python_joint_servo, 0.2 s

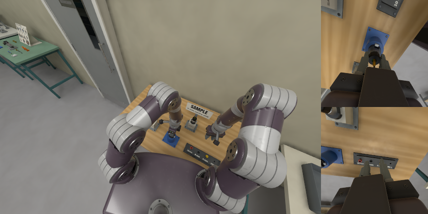R joints 14 21 32 114 0 13 -13, 355 -261 171, 0 0 -100, 0 -100 0, 30. L joints -34 32 33 97 0 18 -66, 358 -9 136, -1 0 -100, -98 17 1, 33. Torso joints 863. Base. Camera 16 13 881, 59 12 -79, 19 -98 0
right.servo_j([0.237, 0.375, 0.552, 1.987, -0.003, 0.223, -0.235])
right.gripper.move(0.030)
left.servo_j([-0.587, 0.552, 0.583, 1.697, -0.001, 0.316, -1.157])
left.gripper.move(0.033)
torso.move(0.863)
base.move(0.000, 0.000, 0.000)

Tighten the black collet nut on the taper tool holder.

right.servo_j([0.237, 0.376, 0.552, 1.987, -0.004, 0.223, -0.234])
left.servo_j([-0.585, 0.555, 0.585, 1.689, 0.001, 0.326, -1.650])
left.gripper.move(0.000)
